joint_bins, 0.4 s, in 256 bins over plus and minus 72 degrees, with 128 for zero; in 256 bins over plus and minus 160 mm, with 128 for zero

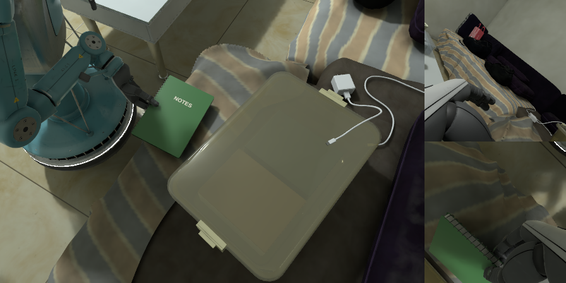R joints -3 24 -46 122 -57 -92 -82, 349 -276 58, 69 -72 -3, -3 2 -100, 7, tips 16 44 123, 19 66 124, 4 66 124. L joints -35 31 -23 122 21 30 62, 295 104 139, 42 -90 -13, -91 -42 2, 96, tips 15 12 123, 21 -106 124, 4 -106 125. Torso joints 22. Camera 417 -763 714, 7 44 -89, 96 -27 -6

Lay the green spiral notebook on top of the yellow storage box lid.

128 128 128 130 125 126 126 0 128 128 128 128 128 128 128 128 128 128 128 128 128 128 128 128 255 128 128 128 128 128 128 128 128 128 128
